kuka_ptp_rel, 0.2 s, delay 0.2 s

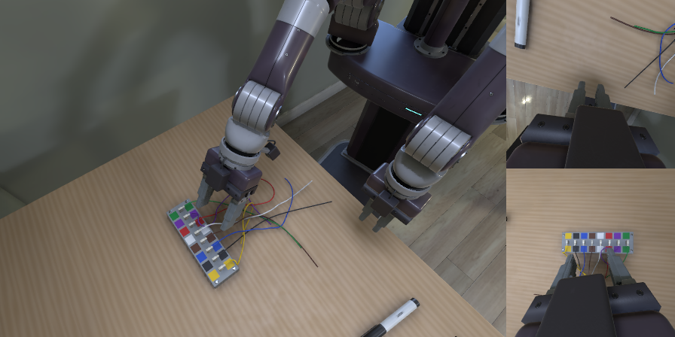R joints -11 48 2 70 -13 30 21, 687 -93 905, 53 -1 -85, -1 -100 0, 59. L joints -7 26 7 105 0 34 1, 480 141 868, 13 -2 -99, -10 -99 0, 22. Torso joints 591. Camera 811 126 1423, -40 -37 -84, -67 74 -1

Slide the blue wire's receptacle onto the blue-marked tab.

R: PTP_REL {A1 0.83, A2 -2.67, A3 0.51, A4 2.90, A5 3.29, A6 -0.73, A7 -5.34}
R: GRIP(65.8)
